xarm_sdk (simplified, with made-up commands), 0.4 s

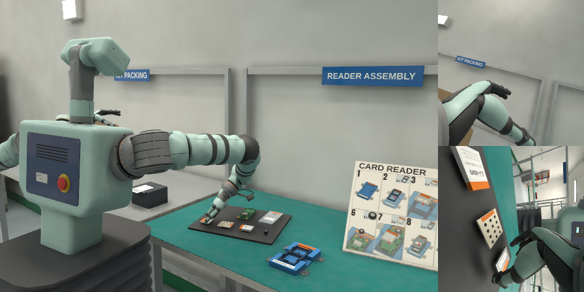R 454 -150 33, -9 54 -84, -99 -13 2, 39, tips 12 4 105, 12 75 106, 5 36 62. L 442 311 374, 62 -76 -23, -76 -49 -44, 81, tips 13 10 103, 18 -89 104, 3 -89 105. Base. Camera -609 -870 566, 83 53 -20, 54 -84 -1
right.set_servo_cartesian([453.8, -149.6, 32.7, 178.3, 33.3, -83.4])
right.set_gripper_position(415)
right.move_thumb(12.5, 3.8, 104.5)
right.move_index(12.5, 75.3, 105.5)
right.move_middle(5.3, 36.4, 62.0)
left.set_servo_cartesian([441.9, 310.6, 374.3, -117.5, -60.6, -116.5])
left.set_gripper_position(850)
left.move_thumb(12.7, 10.3, 103.3)
left.move_index(17.8, -89.0, 104.3)
left.move_middle(3.4, -89.5, 105.3)
base.move(0.0, 0.0, 0.0)

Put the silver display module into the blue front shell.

right.set_servo_cartesian([453.6, -149.7, 25.3, 178.4, 33.3, -83.3])
right.set_gripper_position(346)
right.move_thumb(12.5, 6.9, 104.5)
right.move_index(12.5, 72.3, 105.5)
right.move_middle(5.3, 36.4, 62.1)
left.set_servo_cartesian([441.9, 310.7, 374.4, -117.5, -60.6, -116.5])
base.move(0.0, 0.1, 0.0)
